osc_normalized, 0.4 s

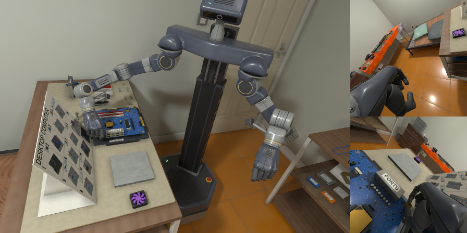R 461 -368 41, 1 2 -100, 50 86 3, 5, tips 18 33 107, 19 59 108, 7 45 62, -10 43 56, -22 41 51. L 433 350 182, 0 0 -100, -100 1 0, 10, tips 18 -29 107, 17 -64 108, 6 -44 74, -10 -40 66, -22 -39 59. Base. Camera 1072 225 797, -77 -27 -58, -42 90 14

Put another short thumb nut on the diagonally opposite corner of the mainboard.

[0.000, 0.000, 0.000, 0.000, 0.000, 0.000, 0.80, -0.003, -0.044, 0.014, -0.005, 0.059, 0.020, 0.000, 0.000, 0.000, 0.000, 0.000, 0.000, 0.000, 0.000, 0.000, 0.000, 0.000, 0.000, 0.000, 0.000, 0.000, 0.79, 0.000, 0.000, 0.000, 0.000, 0.000, 0.000, 0.000, 0.000, 0.000, 0.000, 0.000, 0.000, 0.000, 0.000, 0.000, 0.000, 0.000, 0.000]
